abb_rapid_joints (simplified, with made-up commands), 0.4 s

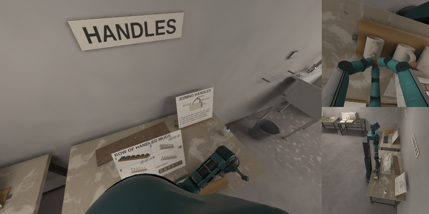R joints 77 13 99 -19 -78 -153, 141 -417 142, -2 3 -100, 28 96 3, 11, tips 0 -14 152, 11 7 152, -12 7 152. Torso joints 819. Base. Head -22 48. Camera 104 -29 892, 62 -25 -74, -37 -93 0
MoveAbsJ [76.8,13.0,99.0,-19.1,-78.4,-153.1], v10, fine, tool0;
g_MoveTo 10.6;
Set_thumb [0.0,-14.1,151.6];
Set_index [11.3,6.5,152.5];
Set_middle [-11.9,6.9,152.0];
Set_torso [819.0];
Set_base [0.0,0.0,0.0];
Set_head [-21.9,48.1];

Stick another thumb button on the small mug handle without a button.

MoveAbsJ [77.9,12.9,95.7,-19.1,-75.0,-153.2], v50, fine, tool0;
g_MoveTo 0.0;
Set_thumb [0.0,-8.7,149.0];
Set_index [3.3,0.5,147.5];
Set_middle [-4.9,1.9,148.0];
Set_base [0.1,0.0,0.0];
